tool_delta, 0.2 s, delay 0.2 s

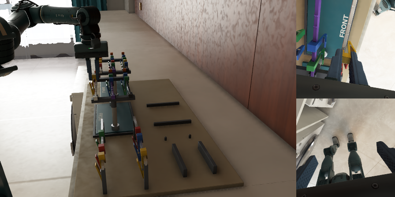R -362 223 325, 0 100 0, -58 0 -82, 110. L -197 307 983, 0 100 0, -99 0 -15, 14. Base. Camera 481, -1 37 93, 100 2 0

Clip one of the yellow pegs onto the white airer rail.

R500500500 L499495513500500499486 B500500500
